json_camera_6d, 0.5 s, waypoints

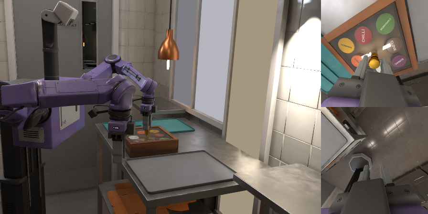R -128 154 934, -4 97 22, -9 22 -97, 32. L -70 100 1565, -4 97 22, -26 20 -94, 40. Base. Camera 561, 4 -97 -22
{"right": {"position": [-0.128, 0.154, 0.934], "rotation": [0.995, 0.059, -0.074, -0.085, 0.215, -0.973], "gripper": 0.032}, "left": {"position": [-0.070, 0.100, 1.565], "rotation": [0.965, 0.095, -0.243, -0.258, 0.204, -0.944], "gripper": 0.040}, "base": [0.000, 0.000, 0.000]}

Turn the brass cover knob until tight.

{"right": {"position": [-0.128, 0.154, 0.934], "rotation": [0.995, 0.060, -0.074, -0.085, 0.215, -0.973], "gripper": 0.032}, "left": {"position": [-0.070, 0.099, 1.566], "rotation": [0.588, -0.158, 0.794, 0.808, 0.163, -0.566], "gripper": 0.040}, "base": [0.000, 0.000, 0.000]}
